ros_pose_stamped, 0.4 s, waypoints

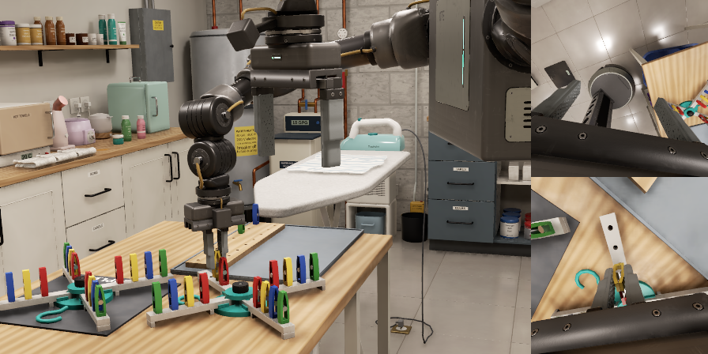R 537 -231 61, 0 0 -100, -87 -49 -1, 15. L 384 312 355, 0 0 -100, 60 -80 0, 110. Base. Camera 400 1124 469, 2 -98 -17, -100 -2 -3
right_pose: {position: {x: 0.5370, y: -0.2313, z: 0.0610}, orientation: {x: -0.863, y: 0.504, z: -0.001, w: 0.003}}
right_gripper: {position: 0.0148}
left_pose: {position: {x: 0.3837, y: 0.3119, z: 0.3545}, orientation: {x: 0.949, y: 0.315, z: -0.001, w: 0.001}}
left_gripper: {position: 0.1100}
base: {forward: 0.0000, left: 0.0000, turn_left: 0.000}

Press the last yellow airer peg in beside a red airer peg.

right_pose: {position: {x: 0.5364, y: -0.2322, z: 0.0436}, orientation: {x: -0.864, y: 0.504, z: -0.001, w: 0.004}}
right_gripper: {position: 0.0000}
left_pose: {position: {x: 0.3834, y: 0.3116, z: 0.3547}, orientation: {x: 0.949, y: 0.315, z: -0.001, w: 0.001}}
